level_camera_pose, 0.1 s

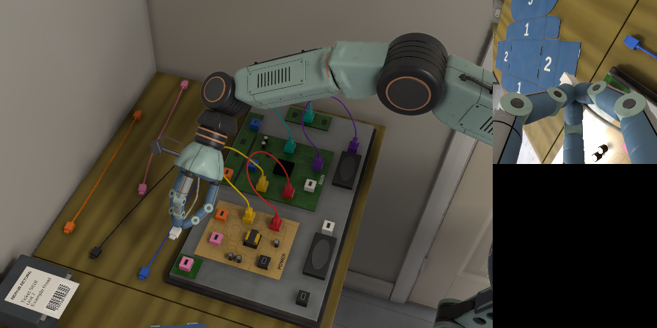R -120 935 655, -34 62 -70, 26 78 56, 0, tips 0 -7 146, 7 3 147, -8 3 146. Base. Camera 1907, 0 76 65, 100 0 0
R470734414466562430526578556000t500500500i500500500m500500500 B500500500

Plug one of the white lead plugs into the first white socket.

R469734414466562430526578556000t500505498i493497495m507498496 B487500500
